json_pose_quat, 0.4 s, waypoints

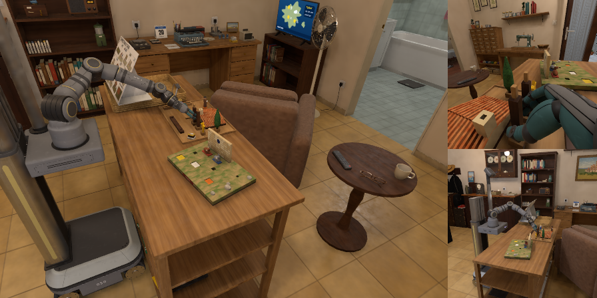R 646 27 66, 73 1 -69, 2 -100 0, 30, tips 13 18 105, 18 60 106, 3 61 105. Base. Camera 192 -1170 752, 39 72 -58, 89 -45 4
{"arm": {"position": [0.646, 0.027, 0.066], "rotation": [0.002, -0.918, -0.008, -0.396], "gripper": 0.030, "thumb": [0.013, 0.018, 0.105], "index": [0.018, 0.060, 0.106], "middle": [0.003, 0.061, 0.105]}, "base": [0.000, 0.000, 0.000]}

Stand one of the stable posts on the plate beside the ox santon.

{"arm": {"position": [0.647, 0.027, 0.066], "rotation": [0.002, -0.918, -0.009, -0.397], "gripper": 0.011, "thumb": [0.013, 0.029, 0.105], "index": [0.018, 0.051, 0.106], "middle": [0.003, 0.052, 0.106]}}
